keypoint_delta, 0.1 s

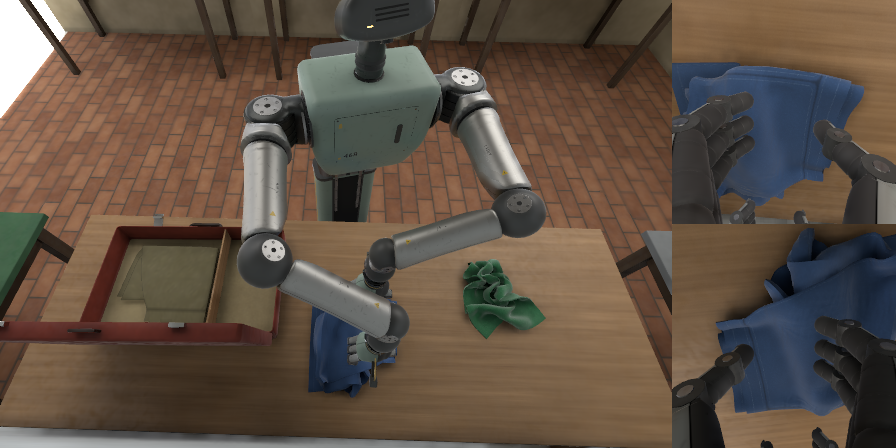R 98 998 175, -5 100 0, -100 -5 3, 56, tips 0 -38 145, 23 36 147, 0 36 147, -23 35 147. L 104 995 336, -4 100 0, 100 4 -3, 55, tips 0 37 145, 23 -36 147, 0 -36 146, -23 -35 147. Base. Camera 1100, 1 86 51, 100 -1 0

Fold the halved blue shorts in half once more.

R529505508512499501503503501t500499500i500500500m500500500r500500500 L531506500509498501499501501t500500500i500500500m500500500r500500500
